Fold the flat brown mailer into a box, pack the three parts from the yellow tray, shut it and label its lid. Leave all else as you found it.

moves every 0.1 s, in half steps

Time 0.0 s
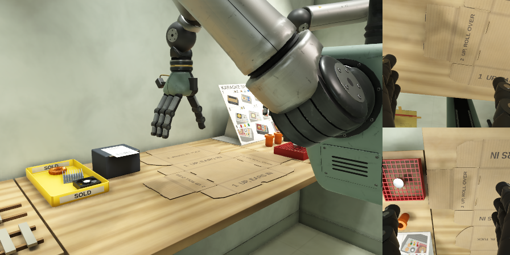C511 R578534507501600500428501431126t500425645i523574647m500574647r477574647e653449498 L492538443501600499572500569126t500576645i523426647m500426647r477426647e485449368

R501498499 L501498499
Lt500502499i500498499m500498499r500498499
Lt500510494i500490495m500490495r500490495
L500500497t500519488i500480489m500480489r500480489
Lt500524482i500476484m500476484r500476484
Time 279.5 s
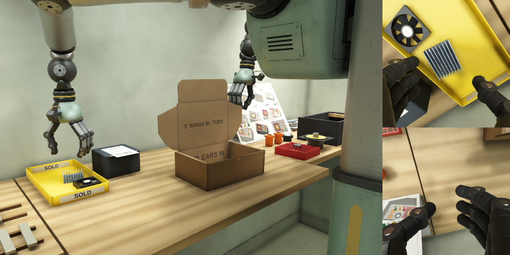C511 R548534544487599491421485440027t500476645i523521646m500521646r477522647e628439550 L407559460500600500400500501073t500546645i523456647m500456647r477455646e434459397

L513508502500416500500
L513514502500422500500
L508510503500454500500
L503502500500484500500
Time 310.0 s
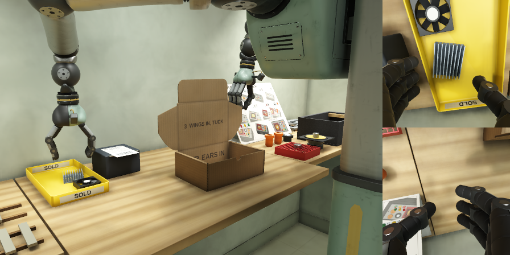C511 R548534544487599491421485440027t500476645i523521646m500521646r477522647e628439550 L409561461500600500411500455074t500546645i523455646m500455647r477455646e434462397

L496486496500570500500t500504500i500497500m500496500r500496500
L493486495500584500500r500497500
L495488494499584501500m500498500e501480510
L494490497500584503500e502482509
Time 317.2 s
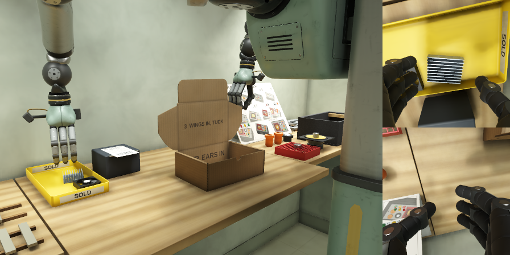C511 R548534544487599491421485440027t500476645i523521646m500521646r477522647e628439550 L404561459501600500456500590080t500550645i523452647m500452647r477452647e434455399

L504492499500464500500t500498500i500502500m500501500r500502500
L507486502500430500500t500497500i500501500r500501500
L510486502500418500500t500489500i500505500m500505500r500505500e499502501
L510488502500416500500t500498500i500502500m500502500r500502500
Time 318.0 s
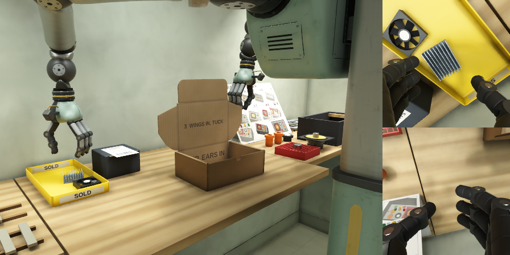C511 R548534544487599491421485440027t500476645i523521646m500521646r477522647e628439550 L407559460500600500400500509072t500545645i523455647m500456646r477455647e434458397

L511510503500416500500
L513514502500422500500
L508508503500452500500
hold
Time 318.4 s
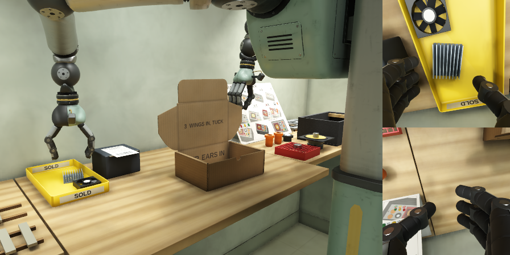C511 R548534544487599491421485440027t500476645i523521646m500521646r477522647e628439550 L409561461500600500408500460074t500546645i523455647m500455646r477455647e434462397

L501498499
L503498497500500500500
hold
hold
L499492499501534501500t500502500i500498500m500498500r500498500e498486507
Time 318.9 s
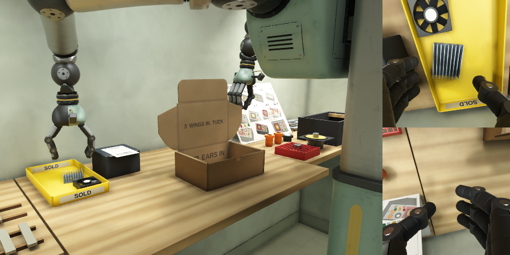C511 R548534544487599491421485440027t500476645i523521646m500521646r477522647e628439550 L409561461500600500410500457074t500546645i523455647m500455646r477455647e434462397

L494486497501570501500t500504500i500497500m500497500r500496500
L493486495500584500500i500497500m500497500
L495490494500582500500r500498500
L494492497500584500500
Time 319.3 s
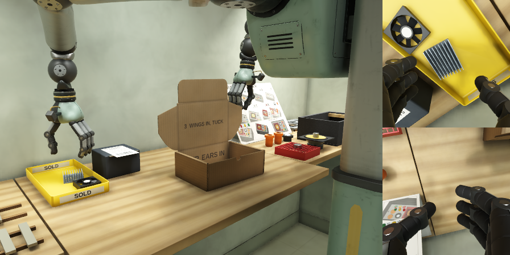C511 R548534544487599491421485440027t500476645i523521646m500521646r477522647e627438550 L407559461500600500401500512080t500550645i523452647m500452647r477452647e434458397

L495494494499582501500
L493498495499582501500
L493504495500584500500
L492510494500584500500e504490516
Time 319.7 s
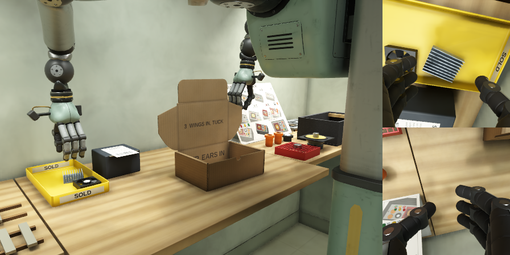C511 R548534544487599491421485440027t500476645i523521646m500521646r477522647e627438550 L405559460501600500432500573080t500550645i523452647m500452647r477452647e434456398

L492512494501578501500
L494508497501548501500
L499502499500516500500
hold
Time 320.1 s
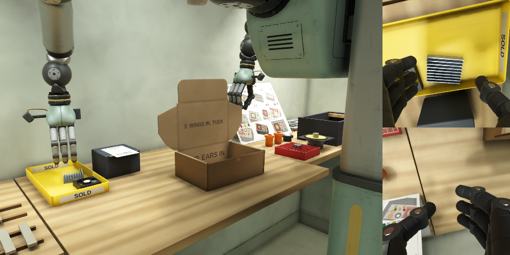C511 R548534544487599491421485440027t500476645i523521646m500521646r477522647e627438550 L404561459501600500456500590080t500550645i523452647m500452647r477452647e434455399

L503498497
L503496497500494500500t500497500i500502500m500502500r500502500
L504492499500466500500t500494500i500505500m500505500r500505500
L508488500500434500500
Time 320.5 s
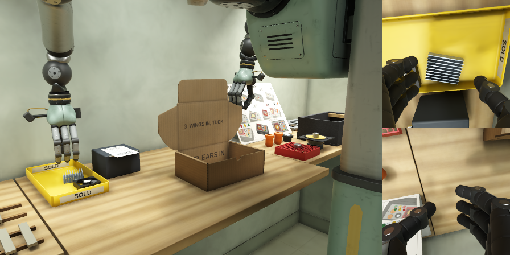C511 R548534544487599491421485440027t500476645i523521646m500521646r477522647e627438550 L404560459500600500441500581075t500547645i523455647m500455646r477454647e434455399

L510486502500418500500i500505500m500505500r500505500
L510488502500416500500i500504500m500504500r500504500
L510492502500416500500
L510496502500418500500t500501500i500501500m500501500r500501500
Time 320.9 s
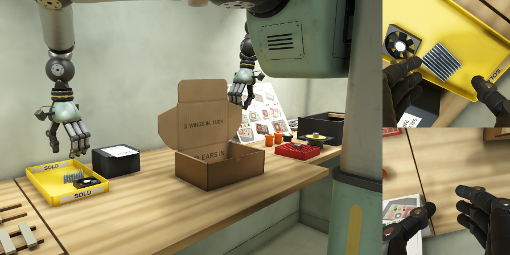C511 R548534544487599491421485440027t500476645i523521646m500521646r477522647e627438550 L406558460500600500405500532068t500545645i523459647m500459647r477459647e434458397

L513500502500418500500t500495500i500503500m500503500r500503500e500510506
L511504503500416500500t500499500i500501500m500501500r500501500e501508504
Re496504501 L511508503500416500500t500497500i500502500m500502500r500502500e500514506
L511510503501422499500t500499500i500499500m500499500r500499500e503520503
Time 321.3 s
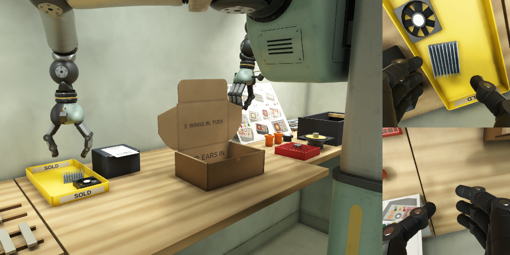C511 R548534544487599491421484440027t500476645i523521646m500521646r477522647e628440550 L408559461500600500404500471065t500543645i523460647m500460647r477460647e434460397

L510508502501450499500e501510507
L506508497500482500500
hold
hold
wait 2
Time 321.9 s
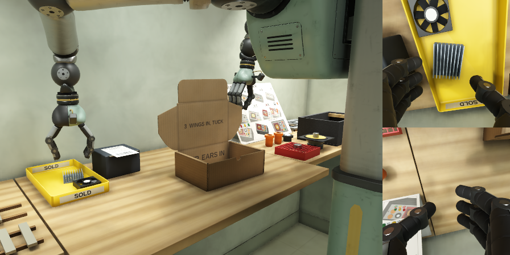C511 R548534544487599491421485440027t500476645i523521646m500521646r477522647e628439550 L409561461500600500410500457065t500542645i523459647m500459647r477459647e434461397

L497492497500534500500t500504500i500496500m500496500r500497500
L494486497500570500500t500507500i500493500m500493500r500493500
L493486495499582501500t500508500i500493500m500493500r500493500
L495488494499582501500
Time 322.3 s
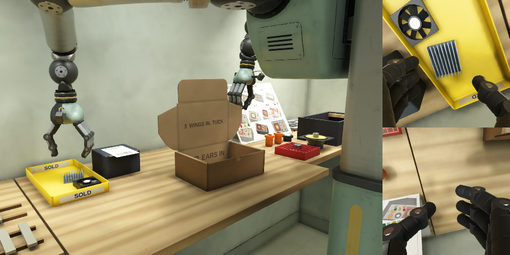C511 R548534544487599491421485440027t500476645i523521646m500521646r477522647e628439550 L408559461500600500400500496076t500547645i523454647m500454647r477454647e434459397

L494492497500586500500t500503500
L494496497500584500500
L493498495501584501500e501484507
L492502494501584501500
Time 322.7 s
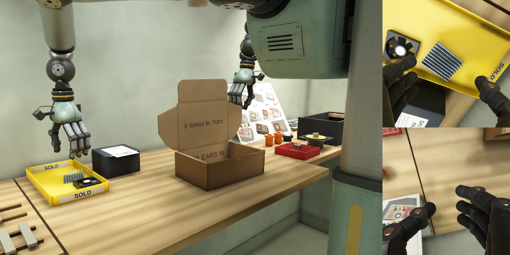C511 R548534544487599491421485440027t500476645i523521646m500521646r477522647e628439550 L406558460500600500413500549080t500550645i523452647m500452647r477452647e434456398

L490508495500584500500
L492514497499576501500
L494510497499548501500
L500502497500518500500
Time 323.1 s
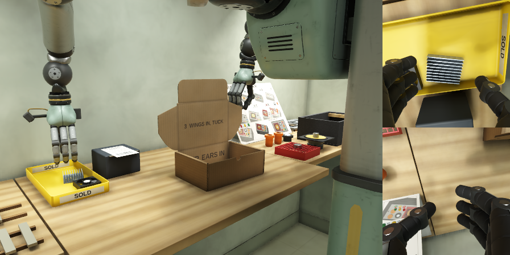C511 R548534544487599491421485440027t500476645i523521646m500521646r477522647e628439550 L404561459500600500456500590080t500550645i523452647m500452647r477452647e434455400

hold
hold
L504492499501466501500t500497500i500502500m500502500r500502500
L508486500500430500500t500496500i500501500r500501500
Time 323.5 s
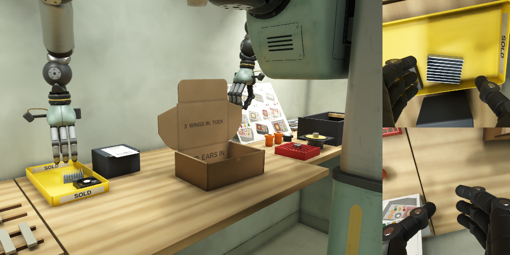C511 R548534544487599491421485440027t500476645i523521646m500521646r477522647e628439550 L404561459500600500454500589080t500550645i523452647m500452647r477452647e434455399

L510486502500416500500t500490499i500505500m500505500r500505500
L511490503500416500500t500501500i500501500m500501500r500501500
L513494502501416499500t500494500i500504500m500504500r500504500e499506501
L510494502501416499500t500503500i500499500m500499500r500500501
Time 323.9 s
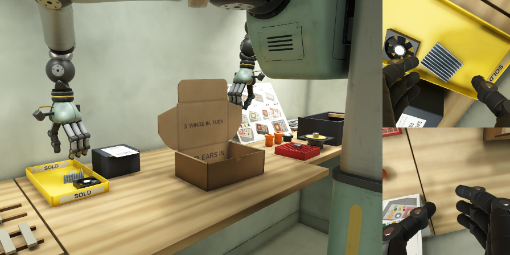C511 R548534544487599491421485440027t500476645i523521646m500521646r477522647e628439550 L406559460500600500408500539072t500545645i523455647m500455647r477455647e434457397

L510498502500416500500i500499500r500499500
L513504502500416500500t500503500i500499500m500499500r500499500
L515510505500416500500
L515514502500422500500
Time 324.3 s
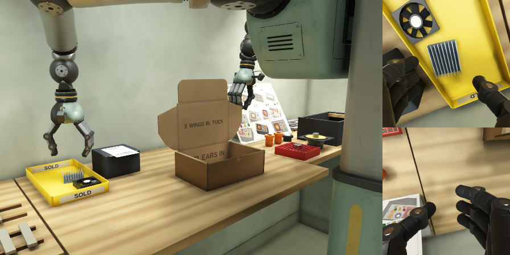C511 R548534544487599491421485440027t500476645i523521646m500521646r477522647e628439550 L408560461500600500403500478074t500546645i523455647m500455647r477455647e434460397

L508510500500450500500
L504502499
hold
hold
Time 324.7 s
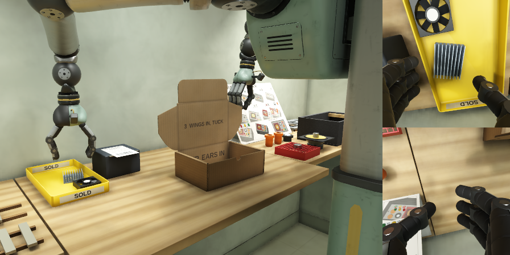C511 R548534544487599491421485440027t500476645i523521646m500521646r477522647e628439550 L409561461500600500410500457074t500547645i523455647m500455647r477455647e434462397

L499492499500536500500t500502500i500498500m500498500r500498500
L494486497500570500500t500504500i500497500m500496500r500497500
L493486495500584500500m500497500r500497500e501478507
L495488494500584500500m500498500
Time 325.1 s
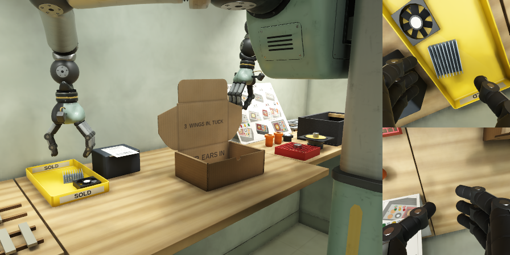C511 R548534544487599491421485440027t500476645i523521646m500521646r477522647e628439550 L408559461500600500401500488078t500548645i523453647m500453647r477453647e434460397

L493490495500584500500t500501500
L493496495500584500500
L492500494501586501500
L492504494500586503500
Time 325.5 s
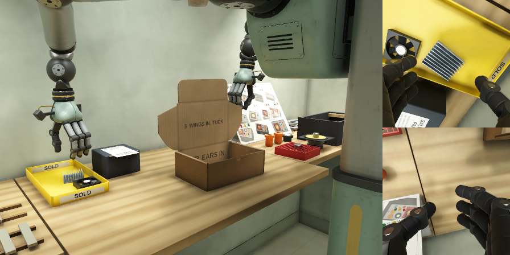C511 R548534544487599491421485440027t500476645i523521646m500521646r477522647e628439550 L406559460500600500417500556080t500550645i523452647m500452647r477452647e434457397

L489508494499584501500
L490512495499578501500e501492518
L494510497500550500500e501492516
hold
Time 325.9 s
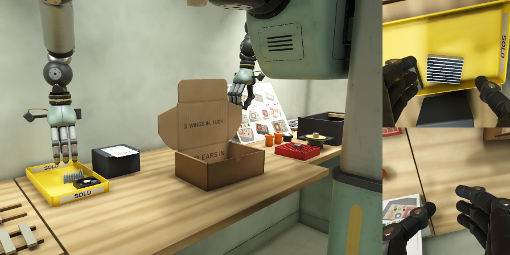C511 R548534544487599491421485440027t500476645i523521646m500521646r477522647e628439550 L404561459500600500454500589080t500550645i523452647m500452647r477452647e434455399

hold
hold
L506492497500466500500t500498500i500502500m500502500r500501500
L508486500500430500500t500497500i500501500m500501500
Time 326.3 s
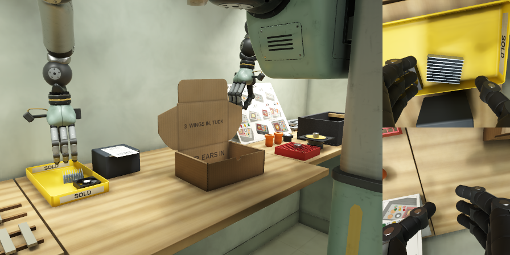C511 R548534544487599491421485440027t500476645i523521646m500521646r477522647e628439550 L404560459500600500449500586080t500550645i523452647m500452647r477452647e434455399

L510486502500416500500t500489500i500505500m500505500r500505500
L510488502500416500500t500498500i500502500m500502500r500502500
L510494502501418499500t500494500i500504500m500504500r500504500
L510496502501416499500t500503500i500499500m500499500r500500499
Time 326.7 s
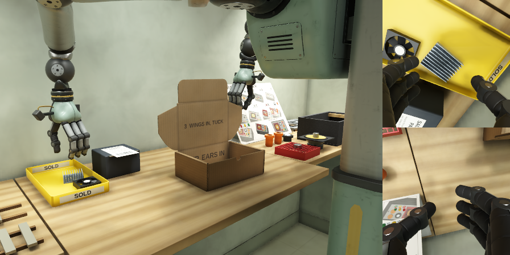C511 R548534544487599491421484440027t500476645i523521646m500521646r477522647e628439550 L406558460500600500408500539071t500544645i523455647m500455647r477455647e434458397

L511500501500416500500i500499500m500499500r500500499
L511504503500416500500i500499500m500499500r500499500
L514510503500416500500e499512511
L513512505500422500500
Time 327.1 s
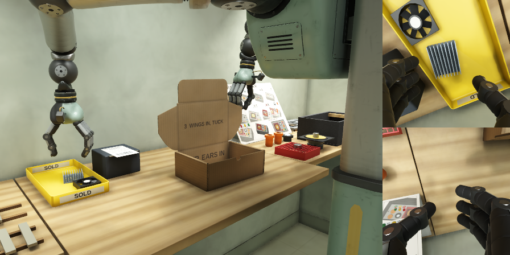C511 R548534544487599491421485440027t500476645i523521646m500521646r477522647e628439550 L408559461500600500401500485074t500546645i523455647m500455647r477455646e434461397

L507508502500450500500
L504502499
hold
hold
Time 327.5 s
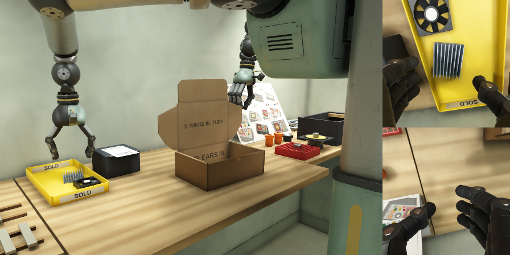C511 R548534544487599491421485440027t500476645i523521646m500521646r477522647e628439550 L409561461500600500410500457074t500546645i523455647m500455647r477455647e434462397

L497492497500534500500t500502500i500498500m500498500r500498500
L496488496500570500500t500504500i500496500m500497500r500497500
L494486497501584501500m500497500
L495488494501584501500i500498500
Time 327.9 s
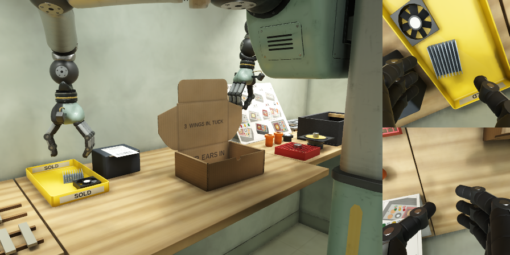C511 R548534544487599491421485440027t500476645i523521646m500521646r477522647e628439550 L408559461500600500400500496079t500549645i523452647m500453647r477453647e434460397

L495490494499584501500
L494494497499584501500e499482514
L492500497500584500500
L492504494500584500500
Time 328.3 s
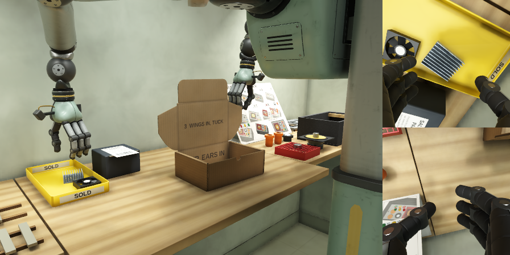C511 R548534544487599491421485440027t500476645i523521646m500521646r477522647e628439550 L406558460500600500417500556080t500550645i523452647m500452647r477452647e434456398

L492510494500584500500
L492512494499578501500
L494508497499550501500
L500502497500518500500
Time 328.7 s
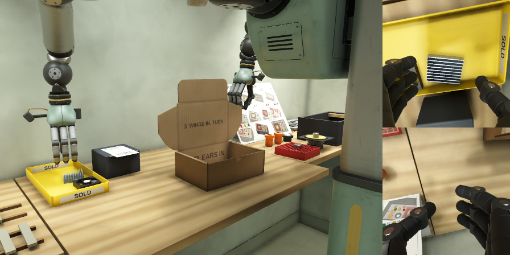C511 R548534544487599491421485440027t500476645i523521646m500521646r477522647e628439550 L404561459500600500456501590080t500550645i523452647m500452647r477452647e434456399

hold
hold
L504492499501464501500
L507486502501430501500
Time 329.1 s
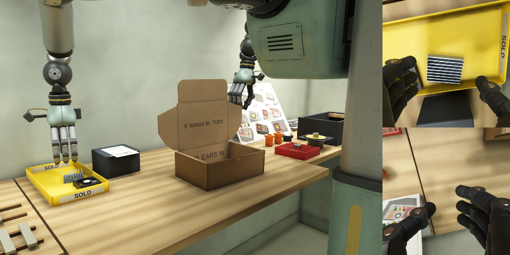C511 R548534544487599491421485440027t500476645i523521646m500521646r477522647e628439550 L404561459500600500448500586080t500550645i523452647m500452647r477452647e434456398

L508486500500418500500
Re496502501 L510490502501416499500e501504504
L508492500501416499500
L507494502500416500500
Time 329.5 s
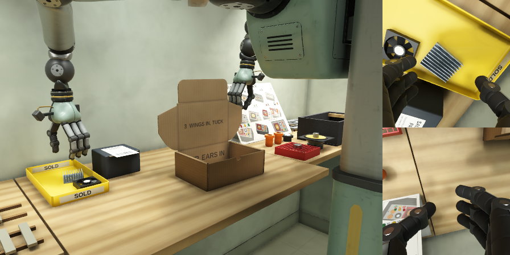C511 R548534544487599491421485440027t500476645i523521646m500521646r477522647e628439550 L406558460500600501408500539080t500550645i523452647m500452647r477452647e434457397

L510500502500416500500
L513504502501416499500
L511510501501416499500
L510514499500422500500
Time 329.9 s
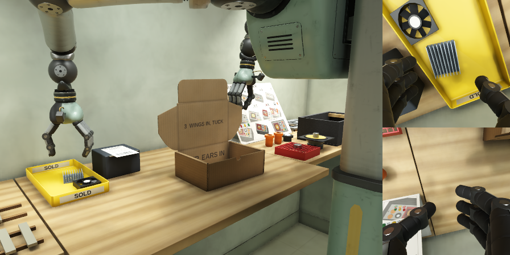C511 R548534544487599491421485440027t500476645i523521646m500521646r477522647e628439550 L408560460500600500403500477080t500550645i523452647m500452647r477452647e434461396

L506508500500452500500
L504502502500482500500
hold
hold
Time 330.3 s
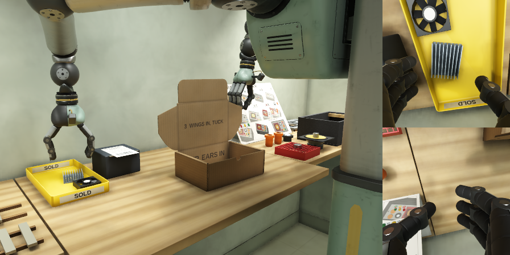C511 R548534544487599491421485440027t500476645i523521646m500521646r477522647e628439550 L408561461500600500410500456080t500550645i523452647m500452647r477452647e434462397

L499492496500536500500
L496486496500570500500e498478510
L494484497500584500500e498480510
L496488498500584500500e499484511
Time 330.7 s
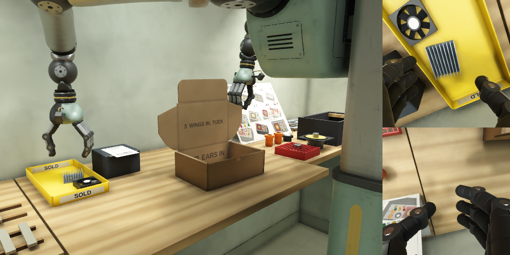C511 R548534544487599491421485440027t500476645i523521646m500521646r477522647e628439550 L407559460500600500400500496080t500550645i523452647m500452647r477452647e434459397

L496492496500586500500
L494494497501584501500
L495500494499584501500
L493504495499584501500
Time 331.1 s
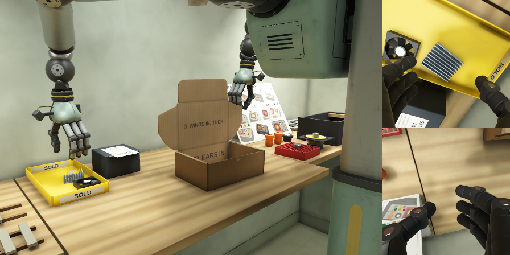C511 R548534544487599491421485440027t500476645i523521646m500521646r477522647e628439550 L406559460500600500417500556080t500550645i523452647m500452647r477452647e434457397

L492508497500584500500
L493512495500580500500
L497508497501548501500
hold
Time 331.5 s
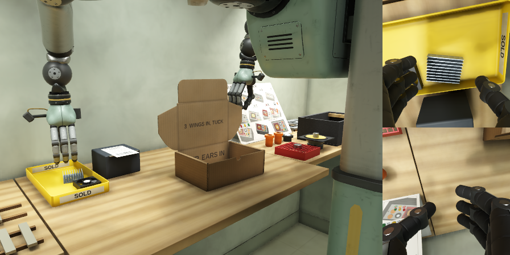C511 R548534544487599491421485440027t500476645i523521646m500521646r477522647e628439550 L404561459500600500456500590080t500550645i523452647m500452647r477452647e434456399

L503500497500502500500
hold
L501498499
hold
hold
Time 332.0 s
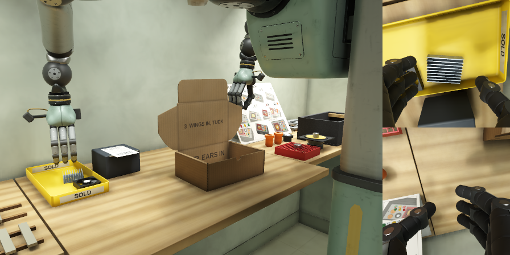C511 R548534544487599491421485440027t500476645i523521646m500521646r477522647e628439550 L404561459501600500457500590080t500550645i523452647m500452647r477452647e434456399

hold
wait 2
L506492500500466500500t500497500i500503500m500503500r500503500
L508486500500430500500t500493500e501500501
L510486502500414500500t500498500i500501500m500501500r500501500
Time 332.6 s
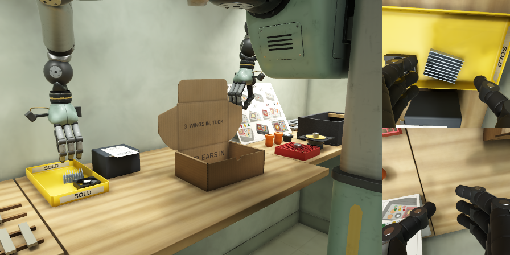C511 R548534544487599491421485440027t500476645i523521646m500521646r477522647e628439550 L405559459500600500430500571075t500547645i523454647m500454647r477454647e434456398

L510488502500414500500t500498500i500501500m500502500r500502500
L510492502500414500500t500491499i500505500m500506500r500506500
L510496502500416500500t500502500i500501500m500501500r500501500
L510498502500416500500t500494500i500504500m500503500r500503500
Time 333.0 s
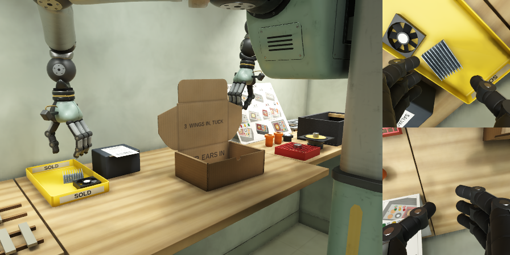C511 R548534544487599491421485440027t500476645i523521646m500521646r477522647e628439550 L407558460500600500401500516069t500544645i523456647m500457647r477457647e434458397

L513504502501414499500t500504500i500499500m500498500r500498500
L513510502501414499500r500498500
L511514503500422500500i500498500
L507508502500452500500e501508510
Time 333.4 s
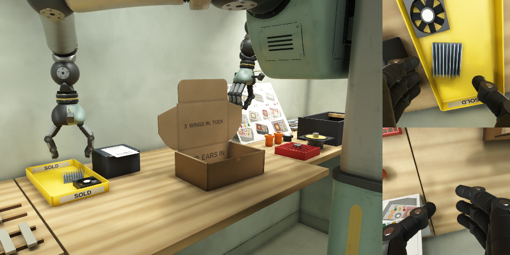C511 R548534544487599491421485440027t500476645i523521646m500521646r477522647e628439550 L409561461500600500409500458073t500546645i523456647m500456647r477456647e434462397

L504502499500482500500e501498507
L501498499
hold
L501496499500506500500t500502500i500498500m500498500r500498500
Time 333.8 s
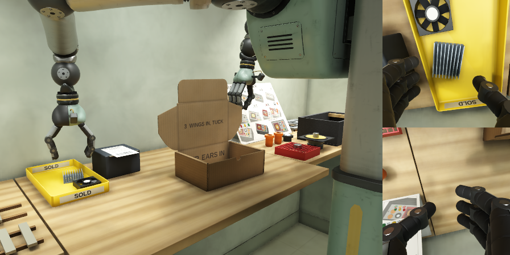C511 R548534544487599491421485440027t500476645i523521646m500521646r477522647e628439550 L409561461500600500411500455073t500546645i523455647m500456647r477455647e434462397

L500492497500536500500t500504500i500496500m500496500r500496500
L496486496500568500500
L495486494500582500500
L495488494501584501500
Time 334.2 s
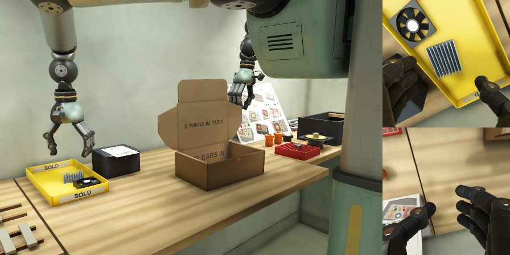C511 R548534544487599491421485440027t500476645i523521646m500521646r477522647e628439550 L408559461500600500400500502080t500550645i523452647m500452647r477452647e434460397

L495492494501584501500
L493494495499586501500e499480514
L493500495499586501500
L492502497500586500500
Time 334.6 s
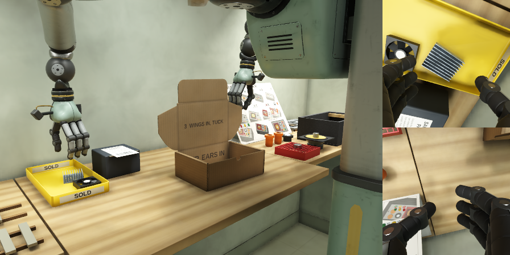C511 R548534544487599491421485440027t500476645i523521646m500521646r477522647e628439550 L406558460500600500422500562080t500550645i523452647m500452647r477452647e434456397

L492510494500584500500
L492514494499578501500
L495510494500550503500
L500500497501518501500
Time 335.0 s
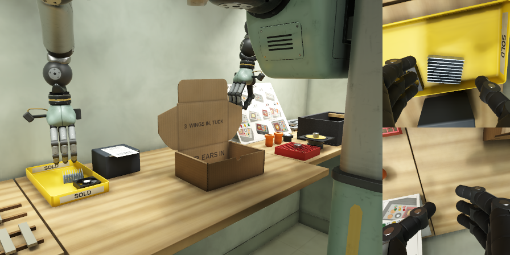C511 R548534544487599491421485440027t500476645i523521646m500521646r477522647e628439550 L404561459500600500457500590080t500550645i523452647m500452647r477452647e434456399

hold
hold
L506492500500464500500t500497500i500502500m500502500r500502500
L507488502500428500500i500501500m500501500r500501500
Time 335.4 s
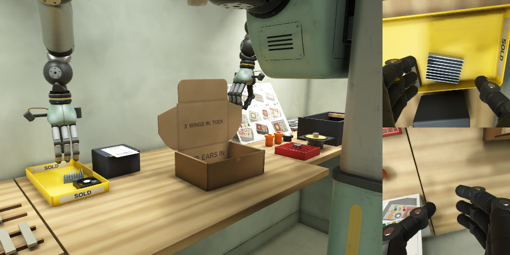C511 R548534544487599491421485440027t500476645i523521646m500521646r477522647e628439550 L404560459500600500442500582079t500549645i523452647m500453647r477452647e434456398

L510488502500416500500t500490500i500504500m500504500r500504500
L511490503501414499500t500498500i500502500m500502500r500502500
L510492502501416499500t500495500i500504500m500504500r500504500
L510494502500416500500t500503500i500501500m500501500r500501500e498508507
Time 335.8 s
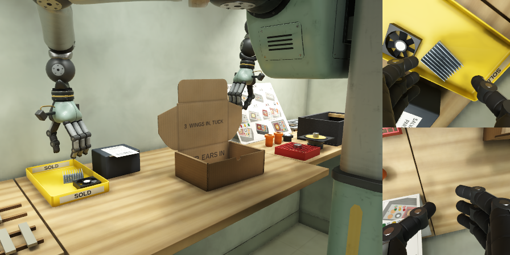C511 R548534544487599491421485440027t500476645i523521646m500521646r477522647e628439550 L406558460500600500405500531071t500544645i523455647m500456647r477455647e434458397

L510500502500414500500t500502500e500506508
L513502505501414499500m500499500
L514510503501416499500
L513514502500420500500t500501500
